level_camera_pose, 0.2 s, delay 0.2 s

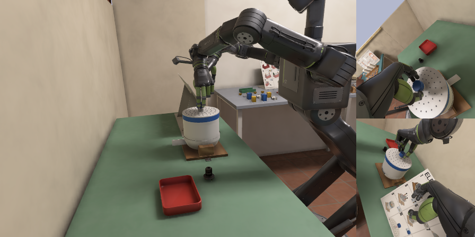R 140 225 1212, -1 100 0, -75 -1 -66, 32, tips 15 23 124, 24 70 126, 6 71 125, -10 41 66, -21 39 59. L 73 249 960, -1 100 0, -5 0 100, 34, tips 15 -22 124, 24 -71 125, 6 -72 125, -10 -40 66, -22 -39 60. Base. Camera 457, -2 31 95, 100 7 0
R535556553499600500425499434032t500500500i500500500m500500500r500500500l500500500 L518562490499600500495500600034t500500500i500500500m500500500r500500500l500500500 B500500500

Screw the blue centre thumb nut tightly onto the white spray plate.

R535556553499600499425499434032 L518563490500600500449500586027t500497499i500504500m500504500
